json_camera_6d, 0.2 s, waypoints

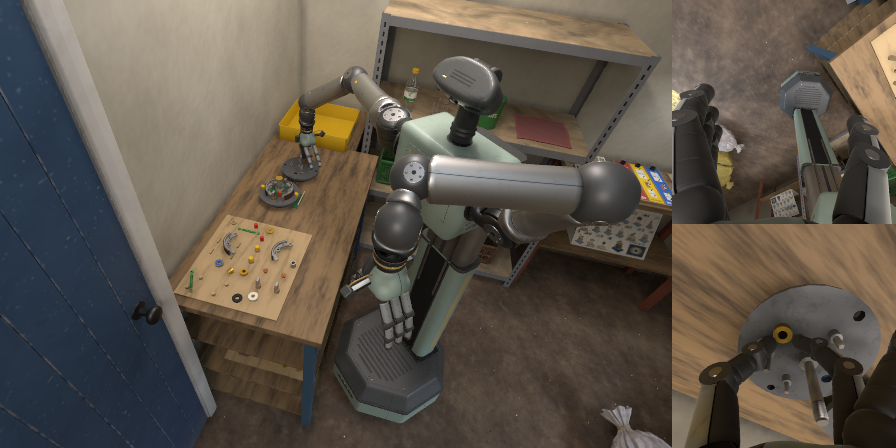R -149 -328 1856, -8 71 70, 51 63 -58, 15, tips 0 -17 145, 23 102 129, 0 16 146, -23 102 129. L 80 168 753, -8 71 70, -51 -63 59, 126, tips 0 76 145, 23 -74 147, 0 -74 147, -23 -74 147. Base. Camera 1135, 8 -71 -70
{"right": {"position": [-0.149, -0.328, 1.856], "rotation": [0.854, -0.308, 0.419, 0.514, 0.629, -0.583], "gripper": 0.015, "thumb": [0.000, -0.017, 0.145], "index": [0.023, 0.102, 0.129], "middle": [0.000, 0.016, 0.146], "ring": [-0.023, 0.102, 0.129]}, "left": {"position": [0.080, 0.168, 0.753], "rotation": [-0.856, 0.312, -0.412, -0.511, -0.628, 0.586], "gripper": 0.126, "thumb": [0.000, 0.076, 0.145], "index": [0.023, -0.074, 0.147], "middle": [0.000, -0.074, 0.147], "ring": [-0.023, -0.074, 0.147]}, "base": [0.000, 0.000, 0.000]}

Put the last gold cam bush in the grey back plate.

{"right": {"position": [-0.148, -0.330, 1.854], "rotation": [0.854, -0.309, 0.419, 0.514, 0.629, -0.583], "gripper": 0.028, "thumb": [0.000, -0.024, 0.145], "index": [0.023, 0.103, 0.129], "middle": [0.000, 0.022, 0.147], "ring": [-0.023, 0.103, 0.130]}, "left": {"position": [0.080, 0.168, 0.752], "rotation": [-0.856, 0.311, -0.413, -0.511, -0.629, 0.585], "gripper": 0.126, "thumb": [0.000, 0.076, 0.145], "index": [0.023, -0.074, 0.147], "middle": [0.000, -0.074, 0.147], "ring": [-0.023, -0.074, 0.147]}, "base": [0.000, 0.000, 0.000]}
